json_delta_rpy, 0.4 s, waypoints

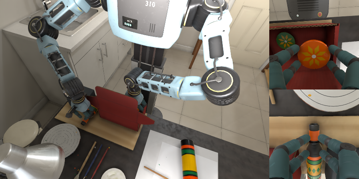R 383 -184 80, 0 0 -100, 1 -100 0, 14, tips 19 -15 131, 19 15 131, -19 19 131, -19 -18 131. L 273 47 128, -1 1 -100, 5 100 1, 55, tips 19 35 131, 19 -36 131, -19 -36 131, -19 35 131. Base. Camera 678 189 785, -61 -21 -76, -38 93 4

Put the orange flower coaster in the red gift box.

{"right": {"position": {"x": -0.2, "y": 0.8, "z": -0.3}, "grip": 0.00, "thumb": {"thumb_x": 0.0, "thumb_y": 8.4, "thumb_z": 0.3}, "index": {"index_x": 0.0, "index_y": -7.9, "index_z": 0.3}, "middle": {"middle_x": 0.0, "middle_y": -8.3, "middle_z": 0.3}, "ring": {"ring_x": 0.0, "ring_y": 8.4, "ring_z": 0.3}}, "left": {"position": {"x": 5.3, "y": -21.1, "z": -39.5}, "rotation": {"roll": -0.6, "pitch": -0.3, "yaw": -8.0}, "grip": 0.37, "thumb": {"thumb_x": 0.0, "thumb_y": -1.6, "thumb_z": -0.2}, "index": {"index_x": 0.0, "index_y": 3.8, "index_z": -0.2}, "middle": {"middle_x": 0.0, "middle_y": 3.4, "middle_z": -0.1}, "ring": {"ring_x": 0.0, "ring_y": -2.4, "ring_z": -0.2}}, "base": {"forward": -0.3, "left": -0.3, "turn_left": 0.0}}
